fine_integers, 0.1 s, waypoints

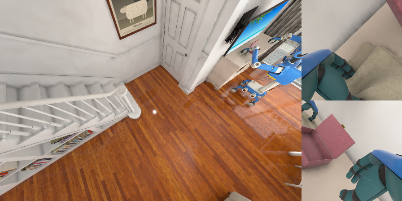R 541 -262 494, 24 10 -96, 88 39 26, 27, tips 15 26 124, 21 68 125, 4 67 125. L 708 189 371, 1 0 -100, -100 0 -1, 50, tips 15 -4 125, 21 -68 126, 4 -70 126. Base. Camera 300 2715 1930, 38 -21 -90, -57 -82 -5
54052,-26175,49357,16293,24896,3299,2664,1519,2573,12406,2106,6759,12511,400,6714,12514,70776,18858,37093,-22137,22186,-148,4956,1514,-416,12451,2076,-6756,12595,381,-6988,12551,0,0,0

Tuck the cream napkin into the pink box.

54142,-26134,49309,16454,24800,3264,2739,1523,2545,12405,2153,6842,12503,400,6687,12450,70752,18859,36601,-22177,22232,9,4392,1544,-412,12452,2076,-5998,12596,381,-6434,12544,-2,-4,0
